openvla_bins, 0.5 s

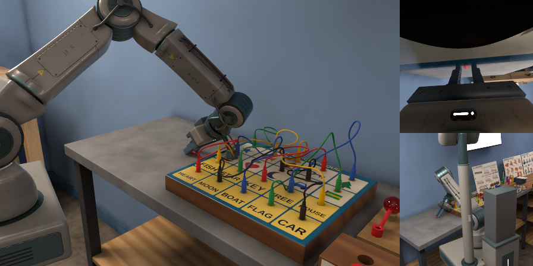R -23 46 1005, -50 46 74, -73 24 -64, 24. Base. Camera 1222, 0 -94 -34

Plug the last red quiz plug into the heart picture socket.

128 128 128 127 128 129 0 128 128 128
